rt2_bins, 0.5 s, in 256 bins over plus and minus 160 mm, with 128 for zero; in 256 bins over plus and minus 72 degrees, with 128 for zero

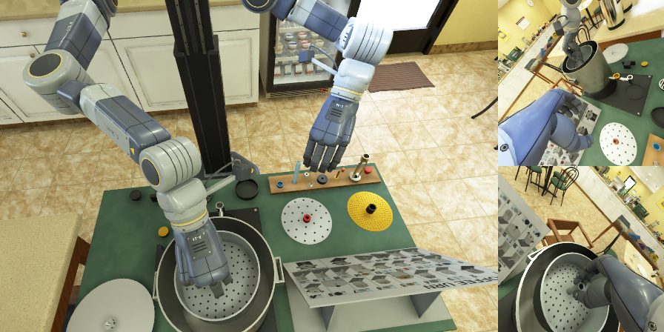R 696 59 295, 0 -1 -100, 96 27 0, 8, tips 15 36 125, 24 57 125, 6 60 126, -10 43 56, -22 42 51. L 475 293 343, 0 0 -100, -83 56 0, 50, tips 15 -15 124, 21 -79 125, 4 -80 125, -12 -80 122, -27 -82 109. Base. Camera 830 113 807, -59 4 -81, 10 100 -2

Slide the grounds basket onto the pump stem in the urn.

0 128 128 106 128 128 128 255 128 128 128 128 128 128 128 128 128 128 128 128 128 128 128 128 128 128 128 128 128 124 128 128 128 128 128 128 128 128 128 128 128 128 128 128 128 128 128 128
